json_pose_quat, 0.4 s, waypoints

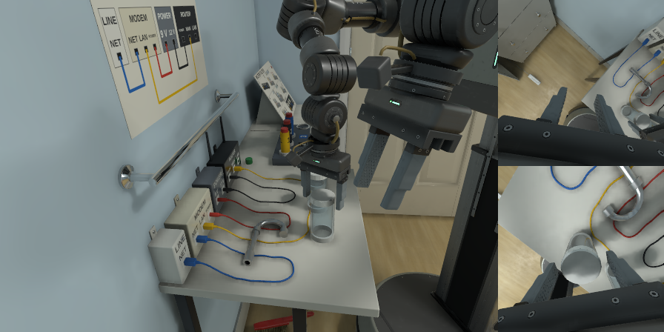R 469 25 116, 0 0 -100, 56 -83 0, 81. L 516 301 312, 32 3 -95, 9 -100 0, 46. Camera 718 599 528, -13 -88 -45, -98 19 -10
{"right": {"position": [0.469, 0.025, 0.116], "rotation": [0.000, 0.957, 0.291, 0.000], "gripper": 0.081}, "left": {"position": [0.516, 0.301, 0.312], "rotation": [0.006, -0.985, -0.046, -0.165], "gripper": 0.046}}

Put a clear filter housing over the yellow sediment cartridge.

{"right": {"position": [0.468, 0.025, 0.116], "rotation": [-0.001, 0.957, 0.290, 0.001], "gripper": 0.053}, "left": {"position": [0.516, 0.300, 0.312]}}
